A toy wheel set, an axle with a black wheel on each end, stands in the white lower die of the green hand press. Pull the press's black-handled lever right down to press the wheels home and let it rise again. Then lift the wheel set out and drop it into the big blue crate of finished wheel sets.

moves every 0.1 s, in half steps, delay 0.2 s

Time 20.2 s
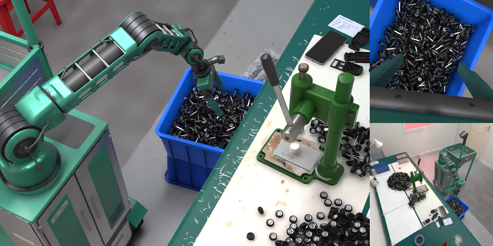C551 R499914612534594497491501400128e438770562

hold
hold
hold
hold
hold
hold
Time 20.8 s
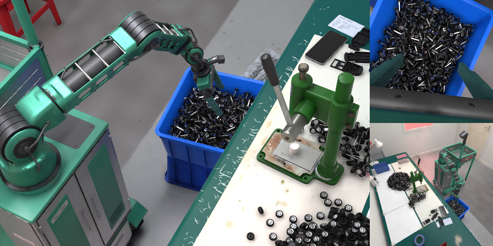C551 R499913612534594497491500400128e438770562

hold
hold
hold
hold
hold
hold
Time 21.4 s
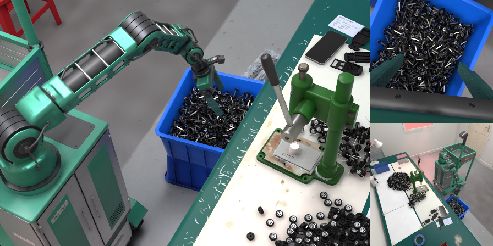C551 R499913612534594497491500400128e438770562

hold
hold
hold
hold
hold
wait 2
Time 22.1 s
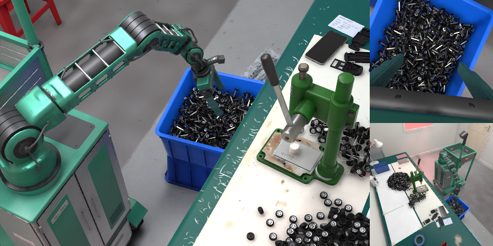C551 R499913612534594497491500400128e438770562

hold
hold
hold
hold
hold
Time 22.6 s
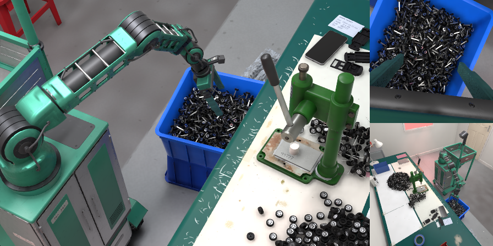C551 R499913612534594497491500400128e438770562

hold
hold
hold
hold
hold
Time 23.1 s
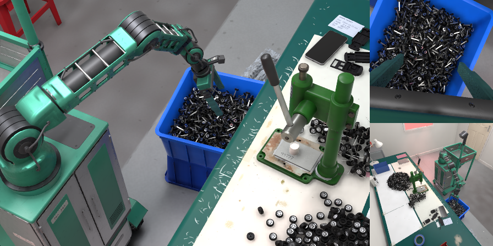C551 R499913612534594497491500400128e438770562

done
